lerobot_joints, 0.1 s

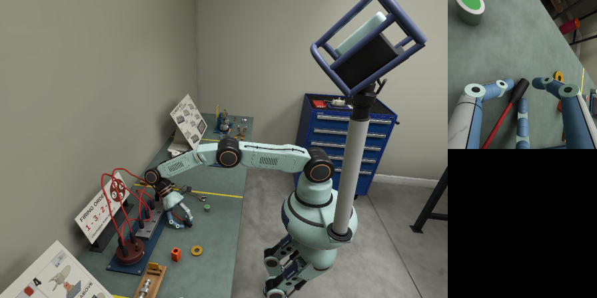R joints -3 70 41 24 101 -89, 519 130 22, -61 37 -70, 15 92 35, 36, tips 0 -25 146, 23 13 146, -22 14 146. Torso joints 286. Base. Camera 310 907 857, 6 -86 -50, -100 -8 2
{"j1.pos": -3.1, "j2.pos": 70.0, "j3.pos": 41.2, "j4.pos": 23.6, "j5.pos": 100.6, "j6.pos": -89.2, "grip.pos": 25, "thumb_x.pos": 0.0, "thumb_y.pos": -24.5, "thumb_z.pos": 146.0, "index_x.pos": 23.1, "index_y.pos": 13.3, "index_z.pos": 146.3, "middle_x.pos": -22.4, "middle_y.pos": 13.6, "middle_z.pos": 146.4, "t1.pos": 286.2, "forward.pos": 0.0, "left.pos": 0.0, "turn_left.pos": 0.0}

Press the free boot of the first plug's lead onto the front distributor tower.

{"j1.pos": -3.1, "j2.pos": 70.2, "j3.pos": 41.0, "j4.pos": 23.7, "j5.pos": 100.4, "j6.pos": -89.2, "grip.pos": 22, "thumb_x.pos": 0.0, "thumb_y.pos": -19.5, "thumb_z.pos": 146.5, "index_x.pos": 17.6, "index_y.pos": 9.8, "index_z.pos": 146.3, "middle_x.pos": -17.0, "middle_y.pos": 9.6, "middle_z.pos": 146.4, "t1.pos": 286.0, "forward.pos": 0.3, "left.pos": 0.0, "turn_left.pos": 0.0}
